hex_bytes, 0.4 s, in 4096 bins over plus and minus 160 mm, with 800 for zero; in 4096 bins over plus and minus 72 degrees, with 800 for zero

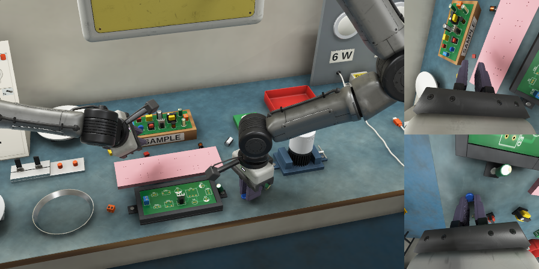R 113 863 833, 0 100 0, -54 0 84, 14. L -162 780 928, 32 71 63, 37 52 -77, 17. Base. Camera 1703, 0 64 77, 100 0 0

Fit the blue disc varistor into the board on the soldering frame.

8868D763D86F8DB757FFF97996B6D37FA80B9ACD0F800800800
